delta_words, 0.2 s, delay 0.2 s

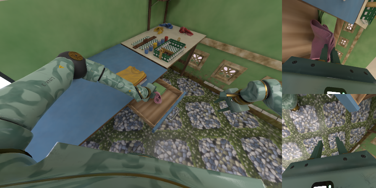R 450 482 260, -2 98 21, -10 -21 97, 42. L 93 531 398, 51 67 54, 45 -74 49, 10. Base. Head 9 54. Camera 1370, 0 81 58, 100 0 0

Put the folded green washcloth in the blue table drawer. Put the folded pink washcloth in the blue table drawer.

R right 0 L right 8 down 19 away 8 tipnear 7 tipleft 7 close 5 B500500500
